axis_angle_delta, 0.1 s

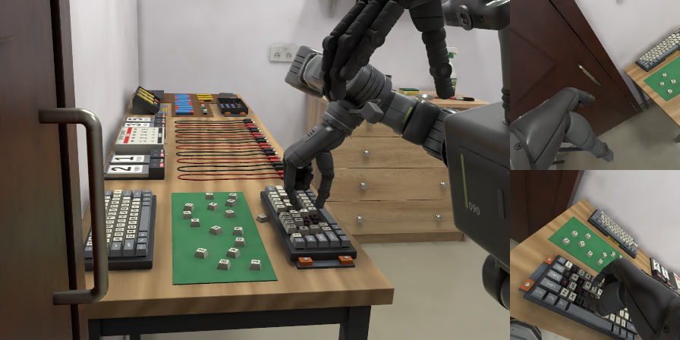R 430 -61 66, -10 0 -100, 99 -5 -10, 11, tips 15 28 125, 15 66 125, 6 43 75, -10 41 66, -21 39 60. L 462 299 320, 0 0 -100, -100 0 0, 96, tips 15 12 123, 21 -106 124, 4 -106 125, -13 -107 122, -28 -104 102. Base. Camera 678 793 387, -17 -94 -29, -99 16 4

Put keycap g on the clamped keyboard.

right position: 0.2 0.1 0.1; rotation: 0.52 0.76 -0.38 0.1; gripper: 1.1; thumb: 0.0 0.0 0.0; index: 0.0 -0.1 0.0; middle: 0.0 0.0 0.0; ring: 0.0 0.0 0.0; little: 0.0 0.0 0.0
left position: 0.1 0.0 -0.1
base: 0.0 0.0 0.0
